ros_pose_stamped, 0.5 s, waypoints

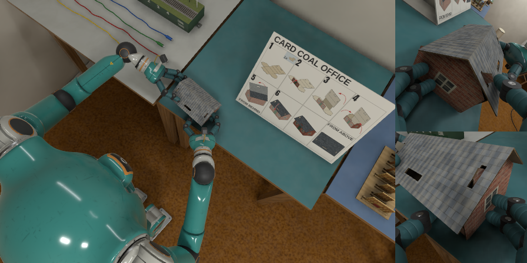R 483 -55 25, 71 60 -36, 64 -77 -4, 61, tips 0 -36 145, 12 45 146, -12 39 147. L 512 64 55, 14 -92 -36, -83 -31 46, 77, tips 0 50 145, 12 -48 146, -12 -41 147. Base. Camera 192 -262 1040, 23 17 -96, 62 -78 1
right_pose: {position: {x: 0.4830, y: -0.0549, z: 0.0250}, orientation: {x: -0.781, y: -0.269, z: -0.525, w: 0.205}}
right_gripper: {position: 0.0610}
right_thumb: {thumb_x: 0.0000, thumb_y: -0.0359, thumb_z: 0.1448}
right_index: {index_x: 0.0115, index_y: 0.0453, index_z: 0.1462}
right_middle: {middle_x: -0.0115, middle_y: 0.0390, middle_z: 0.1465}
left_pose: {position: {x: 0.5119, y: 0.0635, z: 0.0546}, orientation: {x: 0.742, y: -0.357, z: 0.322, w: 0.467}}
left_gripper: {position: 0.0766}
left_thumb: {thumb_x: 0.0000, thumb_y: 0.0495, thumb_z: 0.1451}
left_index: {index_x: 0.0115, index_y: -0.0479, index_z: 0.1459}
left_middle: {middle_x: -0.0115, middle_y: -0.0405, middle_z: 0.1467}
base: {forward: 0.0000, left: 0.0000, turn_left: 0.000}

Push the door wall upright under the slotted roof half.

right_pose: {position: {x: 0.4858, y: -0.0504, z: 0.0250}, orientation: {x: -0.784, y: -0.257, z: -0.529, w: 0.199}}
right_gripper: {position: 0.0578}
right_thumb: {thumb_x: 0.0000, thumb_y: -0.0364, thumb_z: 0.1449}
right_index: {index_x: 0.0115, index_y: 0.0409, index_z: 0.1463}
right_middle: {middle_x: -0.0115, middle_y: 0.0364, middle_z: 0.1464}
left_pose: {position: {x: 0.5120, y: 0.0603, z: 0.0534}, orientation: {x: 0.754, y: -0.346, z: 0.294, w: 0.475}}
left_gripper: {position: 0.0555}
left_thumb: {thumb_x: 0.0000, thumb_y: 0.0417, thumb_z: 0.1454}
left_index: {index_x: 0.0115, index_y: -0.0415, index_z: 0.1462}
left_middle: {middle_x: -0.0115, middle_y: -0.0403, middle_z: 0.1468}
base: {forward: 0.0000, left: 0.0001, turn_left: 0.001}
